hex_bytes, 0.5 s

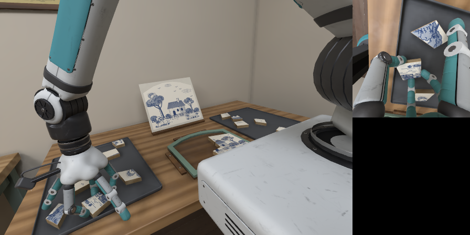R -233 317 315, 0 100 0, 20 0 98, 47, tips 0 -31 146, 105 -34 136, 19 25 146, -19 26 146, -106 -35 135. Base. Camera 341, -3 34 94, 100 9 0

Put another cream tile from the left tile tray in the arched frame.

6639385FF7ED7FF65FCCB8008008007B381982E7F380980880080080087982584E800800800
